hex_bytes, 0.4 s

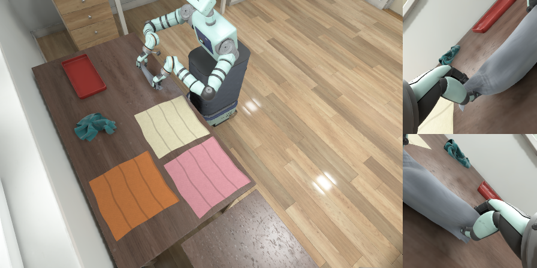R -349 1122 1157, -4 100 -9, -82 -8 -57, 8, tips 13 28 103, 18 49 104, 4 48 105. L -234 1122 993, -10 99 0, 83 9 56, 2, tips 14 -32 103, 17 -45 104, 4 -47 104. Base. Camera 1965, 4 87 50, 100 -5 0

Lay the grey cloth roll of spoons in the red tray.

80781676376680F7F3FFF8008008008008008008008008008067E177788D7F8807FEA800800800800800800800800800800800800
